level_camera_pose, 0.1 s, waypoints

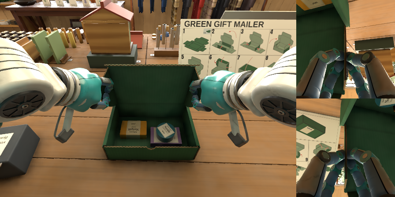R 126 236 277, -17 66 73, -82 -51 27, 1, tips 0 -7 123, 8 0 123, 0 7 123, -8 0 123. L -114 235 283, 19 67 72, -83 50 -25, 3, tips 0 6 122, 9 0 122, 0 -10 121, -6 0 123. Base. Head 0 42. Camera 395, 0 67 74, 100 0 0
R531559319483566573418449527001t500500500i500500500m500500500r500500500 L472559321519567572417550475003t500500500i500500500m500500500r500500500 B500500500 E500500

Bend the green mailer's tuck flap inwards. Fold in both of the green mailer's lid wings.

R529560316497559581427443538000t500517489i477500484m500478484r522500485 L474561317505560580426556463000t498483488i481504488m494513492r522504484 B500500501 E501500
